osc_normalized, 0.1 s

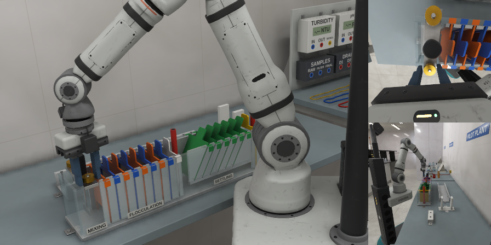R 511 61 964, 0 0 -100, -66 -75 0, 37. Base. Camera 138 931 1422, 14 -93 -35, -99 -13 -7

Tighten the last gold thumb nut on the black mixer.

[0.000, 0.000, 0.000, -0.001, 0.001, 0.131, 0.47, 0.000, 0.000, 0.000]
